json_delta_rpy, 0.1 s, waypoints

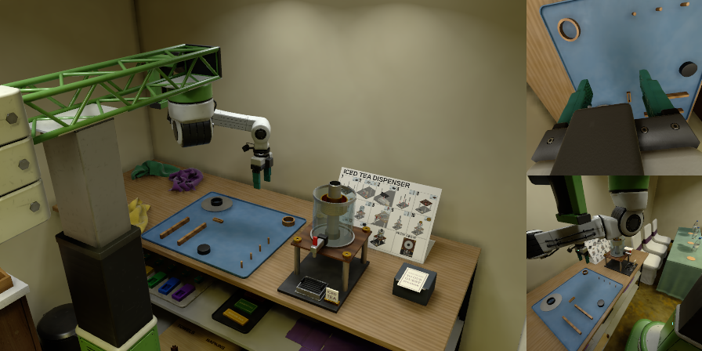R 709 -25 247, 0 0 -100, -100 0 0, 71. Base. Camera -749 -924 1073, 77 47 -42, 52 -86 -2

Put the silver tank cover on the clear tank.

{"arm": {"position": {"x": 29.1, "y": 87.5, "z": -40.0}, "rotation": {"roll": 0.5, "pitch": -0.2, "yaw": 0.1}}, "base": {"forward": 0.2, "left": 0.2, "turn_left": 0.0}}
